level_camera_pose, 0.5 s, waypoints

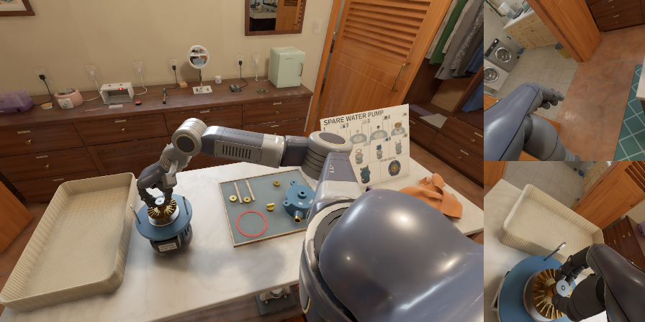R -227 478 406, 0 100 1, -100 0 3, 16, tips 16 30 124, 25 60 126, 6 62 125, -10 40 61, -21 40 56. L -559 343 -106, -1 100 0, 89 1 -45, 96, tips 15 12 123, 21 -106 124, 4 -106 125, -13 -107 122, -28 -104 102. Base. Head -43 40. Camera 660, 0 63 77, 100 0 0
R443619352500600501400500503016t500500500i500500500m500500500r500500500l500500500 L360586223499600500589501455096t500500500i500500500m500500500r500500500l500500500 B500500500 E500500

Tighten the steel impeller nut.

R443619352500600501420499560000t503532487i497484494m499485493r500501495l500501496
